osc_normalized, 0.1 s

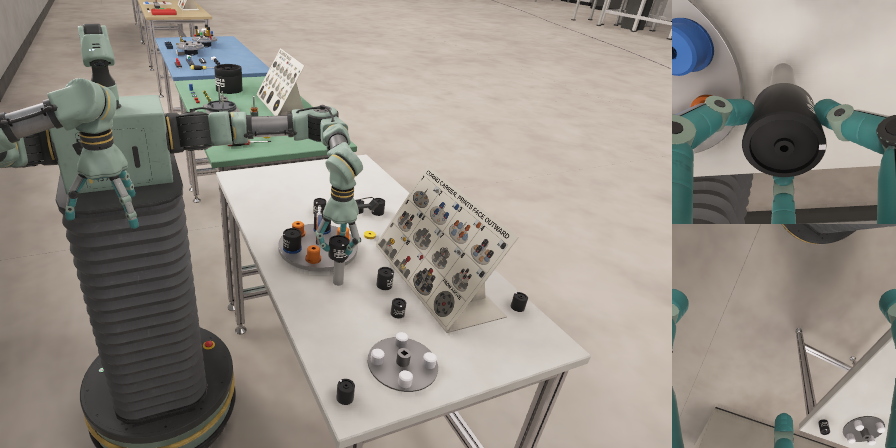R 383 -10 321, 0 0 -100, 0 100 0, 142, tips 0 -82 147, 71 41 147, -71 41 147. L 404 529 131, 0 0 -100, 90 43 0, 50, tips 0 33 146, 29 -16 146, -28 -17 146. Base. Camera 1415 73 866, -78 34 -52, 37 93 5

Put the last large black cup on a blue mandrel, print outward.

[0.000, 0.000, 0.000, 0.000, 0.000, 0.000, -1.00, 0.000, 0.000, 0.000, 0.000, 0.000, 0.000, 0.000, 0.000, 0.000, -0.137, 0.068, -0.017, -0.002, -0.008, 0.189, 0.51, 0.000, 0.000, 0.000, 0.000, 0.000, 0.000, 0.000, 0.000, 0.000, 0.000, 0.000, 0.000]
